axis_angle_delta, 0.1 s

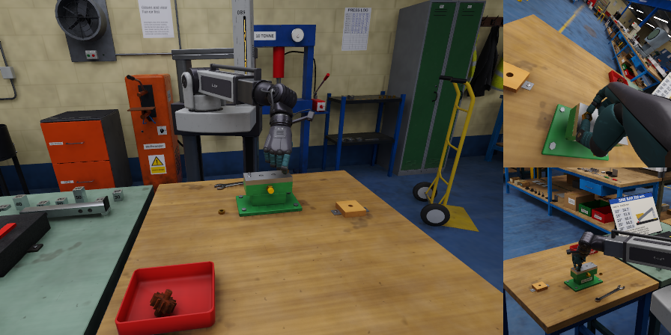R 564 390 96, -2 1 -100, 100 -3 -2, 0, tips 18 34 104, 19 61 104, 7 32 70, -8 28 64, -17 31 57. Base. Camera 1295 414 394, -92 -15 -36, -15 99 -2

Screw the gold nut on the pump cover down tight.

position: 0.0 0.0 0.1; rotation: -0.03 -0.03 -1.00 27.5; thumb: 0.0 0.5 -0.3; index: 0.1 -0.7 -0.4; middle: 0.0 0.0 0.0; ring: 0.0 0.0 -0.2; little: 0.0 0.0 0.1
base: 0.0 0.0 0.0
